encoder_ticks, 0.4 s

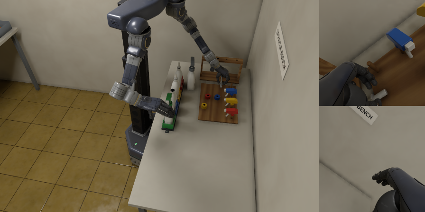R joints 86 43 -22 91 80 -99 -49, 382 -502 412, 39 14 -91, 85 31 42, 96, tips 15 -12 123, 21 106 124, 4 106 125, -13 107 122, -28 104 102. L joints 83 44 -124 87 0 -45 73, 438 293 51, 1 -2 -100, -95 -33 0, 27, tips 16 -26 124, 24 -68 125, 6 -68 126, -10 -41 66, -22 -39 60. Torso joints 699. Base. Camera 821 -1241 1331, -37 60 -71, 87 50 -3
3032,2533,1799,3082,2956,922,1487,96,15,-12,123,21,106,124,4,106,125,-13,107,122,-28,104,102,2996,2545,642,3037,2053,1533,2876,27,16,-26,124,24,-68,125,6,-68,126,-10,-41,66,-22,-39,60,699,0,0,2048

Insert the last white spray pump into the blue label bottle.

3032,2532,1798,3082,2955,923,1486,96,15,-12,123,21,106,124,4,106,125,-13,107,122,-28,104,102,2982,2517,639,2976,2018,1566,2903,27,16,-26,124,24,-68,125,6,-68,126,-10,-41,66,-21,-39,60,700,0,0,2048
